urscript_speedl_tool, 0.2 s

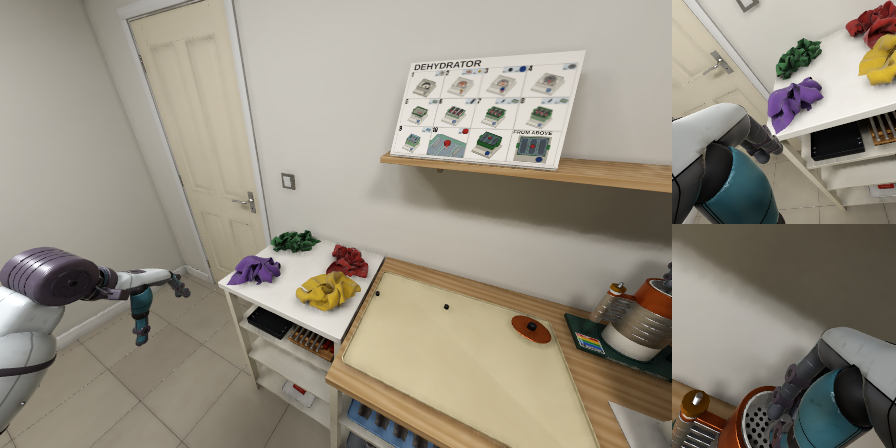R 906 418 444, 3 100 7, 55 -8 83, 2, tips 22 44 153, 34 65 155, 8 69 155. L -443 473 405, 0 100 0, -7 0 -100, 119, tips 21 14 152, 30 -130 154, 6 -130 154. Base. Camera 684, 0 47 88, 100 0 0

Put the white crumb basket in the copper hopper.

speedl(in_tool([-0.002, -0.005, 0.076, 0.03, -0.01, 0.00]), a=5) # right
rq_move(254) # right
set_thumb([0.000, 0.000, 0.000]) # right
set_index([0.000, 0.000, 0.000]) # right
set_middle([0.000, 0.000, 0.000]) # right
speedl(in_tool([0.000, 0.000, 0.000, 0.00, 0.00, 0.00]), a=5) # left
rq_move(0) # left
set_thumb([0.000, 0.000, 0.000]) # left
set_index([0.000, 0.000, 0.000]) # left
set_middle([0.000, 0.000, 0.000]) # left
set_base([0.000, 0.000, 0.00])
